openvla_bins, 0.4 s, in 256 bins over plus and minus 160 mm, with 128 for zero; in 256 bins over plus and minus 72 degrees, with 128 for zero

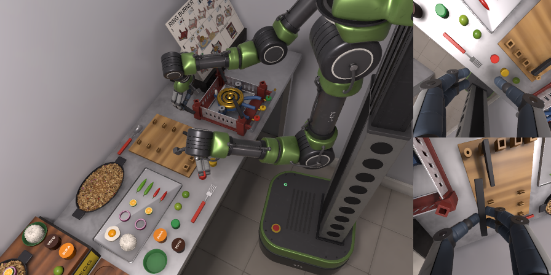R -97 -133 1380, -10 68 73, -62 53 -58, 5, tips 0 -11 144, 12 11 146, -12 11 146. L -14 91 1182, 9 59 80, -17 -78 60, 43, tips 0 31 145, 12 -30 147, -12 -30 147. Base. Camera 2011, -9 -59 -80

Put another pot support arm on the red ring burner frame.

167 96 132 125 101 76 0 128 128 128 128 128 128 128 128 128 128 128 128 128 128 128 87 128 128 128 128 128 128 128 128 128 128 128 128
